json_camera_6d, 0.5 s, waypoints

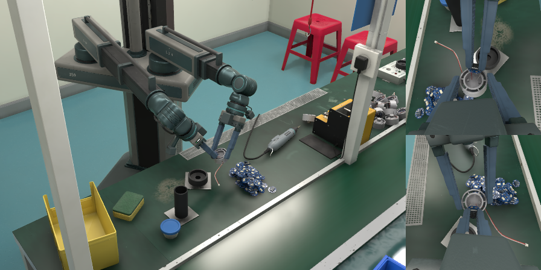R 30 62 1540, 52 50 69, 51 47 -72, 12. L 59 59 1560, -33 94 9, -73 -32 61, 51. Camera 1027, 1 -83 -56
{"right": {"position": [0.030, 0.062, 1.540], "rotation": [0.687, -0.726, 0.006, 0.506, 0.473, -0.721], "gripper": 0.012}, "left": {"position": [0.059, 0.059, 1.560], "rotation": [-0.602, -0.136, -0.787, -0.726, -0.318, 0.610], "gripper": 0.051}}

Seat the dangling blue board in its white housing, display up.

{"right": {"position": [0.046, 0.071, 1.556], "rotation": [0.721, -0.684, 0.111, 0.551, 0.468, -0.691], "gripper": 0.000}, "left": {"position": [0.059, 0.075, 1.571], "rotation": [-0.645, 0.047, -0.762, -0.746, -0.251, 0.616], "gripper": 0.041}}
